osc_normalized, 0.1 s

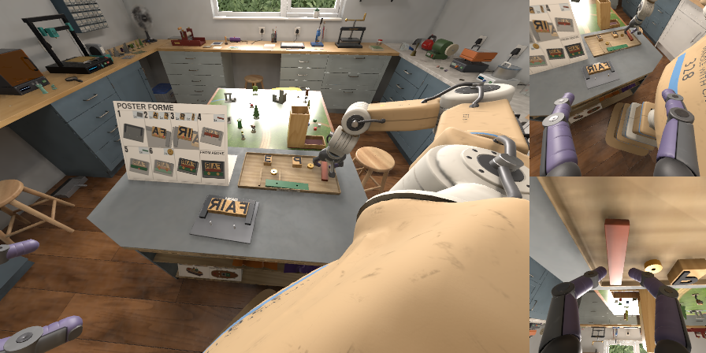R 312 -610 32, 28 -38 -88, 81 59 0, 32, tips 0 -25 145, 0 24 146. L 262 86 346, 13 -76 -63, -95 -28 16, 126, tips 0 75 146, 0 -74 147. Base. Head -42 47. Camera 78 -55 546, 51 -46 -73, -67 -74 0

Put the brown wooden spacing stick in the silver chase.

[0.004, -0.003, -0.021, 0.000, 0.000, 0.000, 0.47, 0.000, 0.000, 0.000, 0.000, 0.000, 0.000, 0.000, 0.000, 0.000, 0.000, 0.000, 0.000, -1.00, 0.000, 0.000, 0.000, 0.000, 0.000, 0.000, 0.000, 0.000, 0.000, 0.000, 0.000]
